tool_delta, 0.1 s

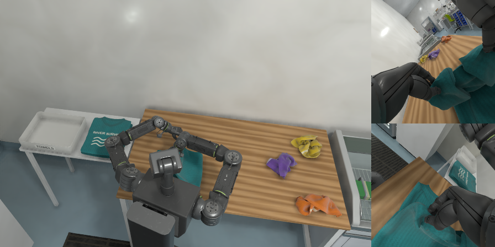R -19 1468 1106, 25 97 -5, -95 26 20, 2, tips 12 22 104, 17 37 103, 4 38 105, -11 39 103, -24 40 92. L 11 1467 1264, 26 97 -2, -96 26 6, 0, tips 16 -33 104, 17 -48 106, 2 -44 105, -10 -39 102, -23 -40 92. Base. Camera 1651, 2 72 69, 100 -3 0

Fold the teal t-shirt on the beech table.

R500503502501500500498t504531487i498485491m500492495r500500500l500501500 L499503502501500500499t501469483i499519491m502509495r500503499l500500500 B500500500
